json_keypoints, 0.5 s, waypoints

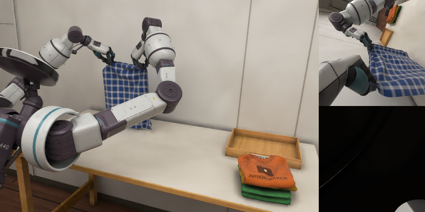R 850 -171 1216, 67 1 -74, -47 78 -42, 0, tips 21 51 150, 30 69 153, 6 66 152. L 850 77 1217, 67 1 -74, -16 98 -14, 0, tips 21 -47 154, 29 -65 156, 5 -61 155. Base. Camera -630 -928 1487, 87 39 -30, 41 -91 3
{"right": {"points": [769.7, -172.2, 1305.5, 854.8, -179.2, 1220.6, 845.5, -163.6, 1212.3], "thumb": [21.0, 51.4, 150.4], "index": [29.8, 68.9, 153.0], "middle": [5.8, 66.4, 152.0]}, "left": {"points": [769.0, 76.8, 1305.7, 848.2, 87.3, 1215.5, 851.4, 67.7, 1218.3], "thumb": [20.7, -46.6, 154.0], "index": [29.4, -65.1, 155.6], "middle": [5.4, -61.5, 154.6]}, "base": [0.0, 0.0, 0.000]}

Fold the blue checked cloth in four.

{"right": {"points": [740.9, -170.9, 1278.7, 824.4, -178.2, 1192.2, 814.7, -162.8, 1183.9], "thumb": [23.9, 63.9, 145.6], "index": [29.8, 59.5, 149.7], "middle": [6.0, 64.6, 151.3]}, "left": {"points": [740.6, 79.6, 1279.5, 817.7, 89.3, 1187.5, 820.8, 69.7, 1190.2], "thumb": [23.5, -71.6, 144.6], "index": [28.7, -47.1, 147.9], "middle": [6.7, -54.7, 150.3]}, "base": [0.1, 0.0, 0.000]}
